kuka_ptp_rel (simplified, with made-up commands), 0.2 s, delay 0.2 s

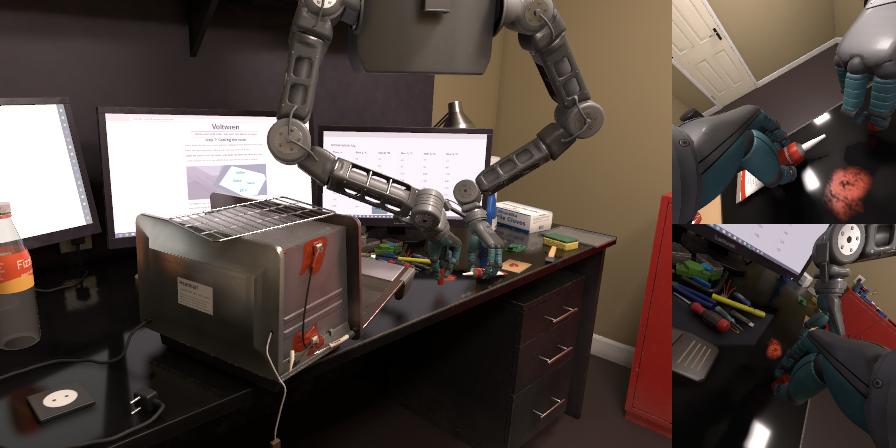R joints 12 19 -85 88 -126 51 109, 89 61 44, -2 2 -100, -65 76 3, 7, tips 15 35 124, 24 57 125, 6 58 125, -10 42 57. L joints -11 43 -94 97 130 78 -31, 36 191 25, 8 -16 -98, -88 -48 0, 27, tips 15 -25 124, 24 -66 125, 7 -68 125, -10 -42 56. Torso joints 647. Base. Camera 1364 -397 522, -96 14 -26, 14 99 2

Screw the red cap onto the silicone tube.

R: PTP_REL {A1 4.33, A2 1.42, A3 -0.89, A4 2.89, A5 8.12, A6 7.17, A7 -15.30}
R: GRIP(0.0)
R: SET_thumb({thumb_x 0.5, thumb_y 1.7, thumb_z -0.5})
R: SET_index({index_x -0.2, index_y -1.0, index_z -0.7})
R: SET_middle({middle_x -0.3, middle_y -1.2, middle_z -0.8})
R: SET_ring({ring_x 0.0, ring_y 1.4, ring_z -1.2})
L: PTP_REL {A1 0.48, A2 2.56, A3 -1.12, A4 3.92, A5 -2.49, A6 -0.46, A7 0.56}
L: GRIP(12.3)
